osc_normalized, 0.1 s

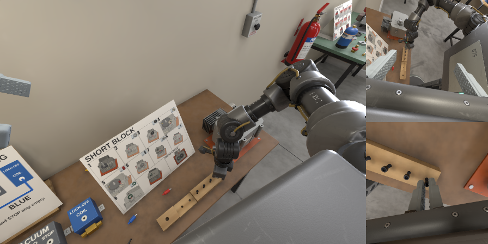R 339 -321 61, 1 1 -100, 72 -69 0, 9. L 332 68 664, -13 -81 -56, -97 -3 26, 110. Base. Camera 118 -36 804, 57 -30 -77, -47 -88 0

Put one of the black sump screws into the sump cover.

[0.000, 0.000, 0.024, 0.000, 0.000, 0.000, 1.00, 0.000, 0.000, 0.000, 0.000, 0.000, 0.000, -1.00, 0.000, 0.000, 0.000]
